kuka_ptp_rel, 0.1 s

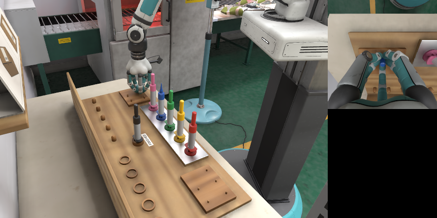R joints 8 55 98 0 26 -67, 582 -74 47, 0 0 -100, 51 86 0, 11, tips 0 -12 147, 13 -4 147, 8 11 147, -8 11 147, -12 -4 148. Torso joints 789. Base. Camera 554 879 588, -7 -82 -56, -100 8 1

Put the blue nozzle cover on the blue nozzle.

PTP_REL {A1 -0.05, A2 -1.71, A3 0.91, A4 0.01, A5 0.80, A6 0.04}
GRIP(0.0)
SET_thumb({thumb_x 0.0, thumb_y 3.7, thumb_z -2.6})
SET_index({index_x -5.7, index_y 2.1, index_z -4.3})
SET_middle({middle_x -3.6, middle_y -4.6, middle_z -4.3})
SET_ring({ring_x 3.6, ring_y -4.5, ring_z -4.7})
SET_little({little_x 5.2, little_y 2.1, little_z -4.3})
